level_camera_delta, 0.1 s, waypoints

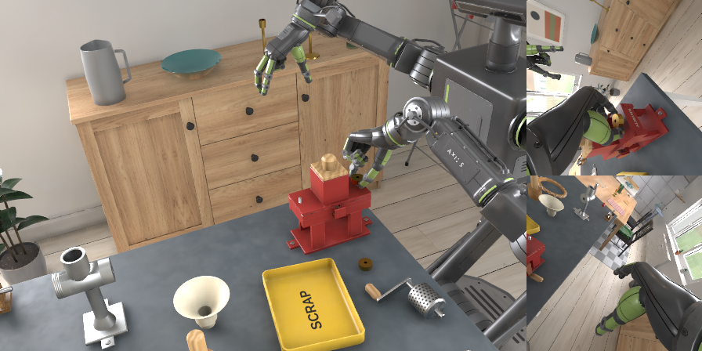R 10 517 1138, 0 100 0, -94 0 -34, 96, tips 15 -12 123, 24 105 124, 6 106 125, -10 40 66, -21 39 60. L 151 645 915, -44 88 -17, 35 0 -94, 14, tips 15 -25 125, 15 -65 126, 7 -44 74, -10 -40 66, -21 -39 60. Base. Camera 779, -5 56 82, 100 8 0

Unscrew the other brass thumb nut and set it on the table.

R500500500t500500500i499500500m500500500r500500500l500499501 L500501501500500500497t500498499i500503500m500500499r500500499l500500500 B500500500
